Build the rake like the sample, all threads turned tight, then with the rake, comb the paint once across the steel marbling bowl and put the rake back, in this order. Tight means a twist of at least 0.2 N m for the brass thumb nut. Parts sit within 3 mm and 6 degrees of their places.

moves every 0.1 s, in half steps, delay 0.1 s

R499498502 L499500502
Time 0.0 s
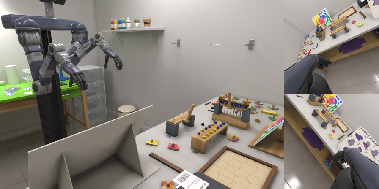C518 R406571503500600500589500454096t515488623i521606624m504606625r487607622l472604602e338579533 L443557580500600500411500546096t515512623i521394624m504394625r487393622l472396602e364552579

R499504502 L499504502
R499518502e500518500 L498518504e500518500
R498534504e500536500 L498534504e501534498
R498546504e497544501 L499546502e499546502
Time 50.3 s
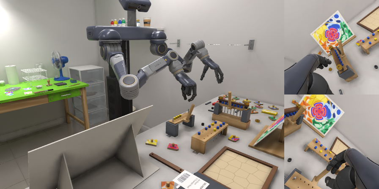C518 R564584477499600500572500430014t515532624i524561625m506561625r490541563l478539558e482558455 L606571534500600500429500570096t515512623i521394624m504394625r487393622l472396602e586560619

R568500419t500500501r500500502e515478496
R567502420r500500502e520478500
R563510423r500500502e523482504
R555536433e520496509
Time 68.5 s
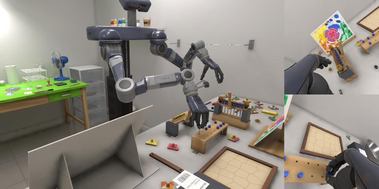C518 R564599444500600499533499406004t515538624i523558625m506555625r490540561l479540555e479561455 L605570534500600500429500570096t515512623i521394624m504394625r487393622l472396602e586560619

R489416534e518468489
R480448568i500496498r500501498l500500498e517490501
R475476590t500508498i500495498m500496499e517506510
R473492600t500509497i499495498l500501498e520512518
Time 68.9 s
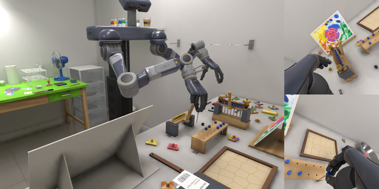C518 R561584454500600499533499406004t515538624i524557625m506555625r490540558l479540553e482558455 L605570534500600500429500570096t515512623i521394624m504394625r487393622l472396602e586560619

R471500603m500496498r499501499e525516522
R473500604502500501500t501509497l500501499e530510522
R475510594r500501499l500501499e528492511
R478528578r500501499e523484504
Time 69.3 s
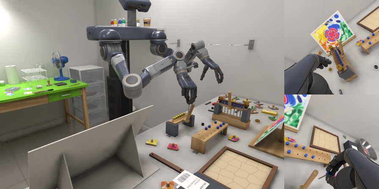C518 R556584476501600500533499406003t515538624i523557625m506555625r490541557l478541551e488559459 L605570534500600500429500570096t515512623i521394624m504394625r487393622l472396602e586560619

R483540552e510494502
R492544523e498508504
R496536505
R496518500
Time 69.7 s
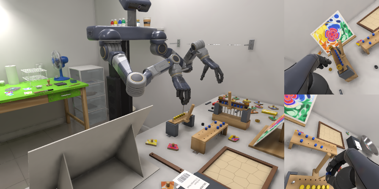C518 R553592485500600500533500406003t515538624i523557625m506555625r490542556l478542551e488560459 L606571534500600500429500570096t515512623i521394624m504394625r487393622l472396602e586560619

hold
hold
R500500500
R501504498
R499506497
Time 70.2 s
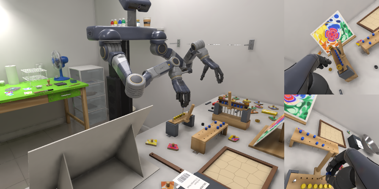C518 R554594485500600500533500406003t515538624i523557625m506555625r490542556l478542551e488560460 L605570534500600500429500570096t515512623i521394624m504394625r487393622l472396602e586560619

R496508498
R497508501
R497508501
R497506501
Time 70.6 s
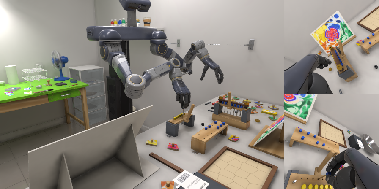C518 R554596485500600500533500406003t515538624i523557625m506555625r490542556l478542551e488561460 L605571534500600500429500570096t515512623i521394624m504394625r487393622l472396602e586560619

hold
hold
hold
R498512504
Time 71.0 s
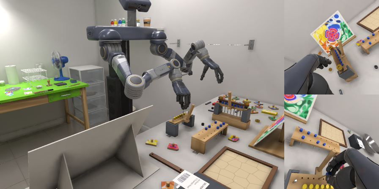C518 R554596485500600500533500406003t515538624i523557625m506555625r490542556l478542551e487561460 L605571534500600500429500570096t515512623i521394624m504394625r487393622l472396602e586560619

R498530505
R498542505
R496548505e491514505
R497542503
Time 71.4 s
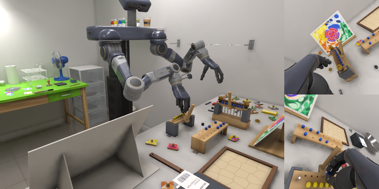C518 R554606486500600500533500406003t515538624i523557625m506555625r490542556l478542551e486564461 L605571534500600500429500570096t515512623i521394624m504394625r487393622l472396602e586560619

R497530501
R497516501
R499504502
hold
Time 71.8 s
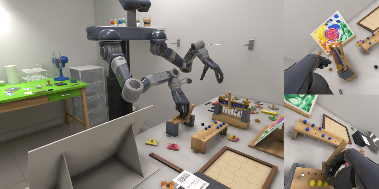C518 R553609486500600500533500406003t515538624i523557625m506555625r490542556l478542551e485566462 L605570534500600500429500570096t515512623i521394624m504394625r487393622l472396602e586560619

hold
R499498502t500506498i499496499m500497499r500501500
R499496502t500502500i500499500m500499500r500501500
R499490502t500499500i500501500m500501500r500499500
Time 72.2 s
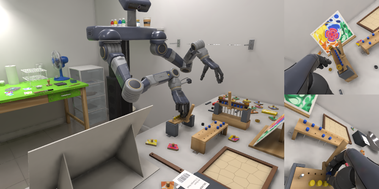C518 R554609486500600500533500406004t515538624i523558625m506555625r490543556l478542551e485566462 L605570534500600500429500570096t515512623i521394624m504394625r487393622l472396602e586560619

R499480502t500498500i500502500m500502500r500499500
R497462501t500497500i500503500m500503500
R498444499i500502500
R499424497t500497500m500504500r500498502l500499501e520466489
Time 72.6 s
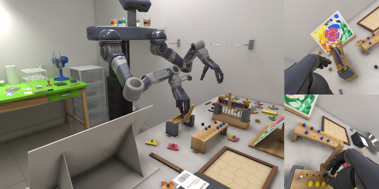C518 R554601486500600500533500406010t515535624i524561625m506558625r490542556l478542551e487564461 L606571534500600500429500570096t515512623i521394624m504394625r487393622l472396602e586560619

R503412493500498500500r500499506l500498505e524456487
R518420471500494500500r500499506l500499504e515454481
R535440446500490500500l500500505e504458477
R550466428500486500500i500501500r500500502l501499504e493464477
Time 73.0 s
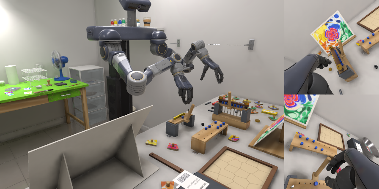C518 R560584478500600500538500408013t515533624i524561625m506561625r490540562l478540556e490554457 L605570534500600500429500570096t515512623i521394624m504394625r487393622l472396602e586560619

R556490420500484500500t500499500r500500502l501499504e487474481
R557504418500482500500r500500502e487482485
R556514420499484497500r500500502e492488490
R548540432499486497500r500500502
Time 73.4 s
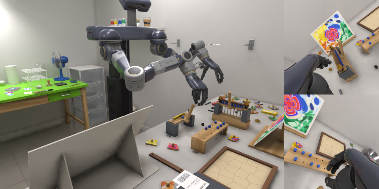C518 R571585463499600500548500412014t515532624i524562625m506561625r490540565l479539559e488549454 L605571534500600500429500570096t515512623i521394624m504394625r487393622l472396602e586560619

R535568448499490497500
R518586471499494497500
R505588489
R498576499e492530512
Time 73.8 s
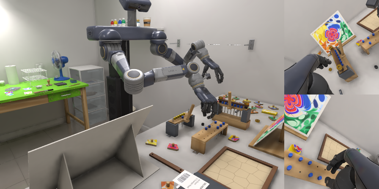C518 R577604455500600500553500415014t515532624i524562625m506561625r490540566l479539559e486556456 L605570534500600500429500570096t515512623i521394624m504394625r487393622l472396602e586560619

R495558502500500500500e496520509
R495542502e497514507
R497532501
R497518501
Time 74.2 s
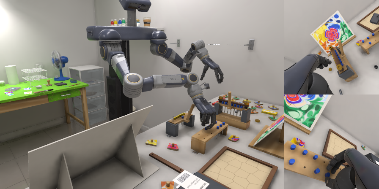C518 R577612455500600500553500415014t515532624i524562625m506561625r490540566l479539559e485559458 L605570534500600500429500570096t515512623i521394624m504394625r487393622l472396602e586560619

hold
hold
Rt500503500i500496500m500497500
Rt500504500m500496500
Ri500495500m500496500
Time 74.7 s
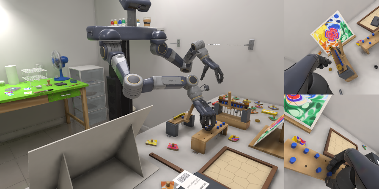C518 R577612456500600500553500415010t515534624i524559625m506559625r490540566l479539559e485560458 L605571534500600500429500570096t515512623i521394624m504394625r487393622l472396602e586560619

Rt500504500i500495500m500496500
Ri500495500m500495500
Rt500499500i500495500m500501500
Rt500503499i500499499m500499499
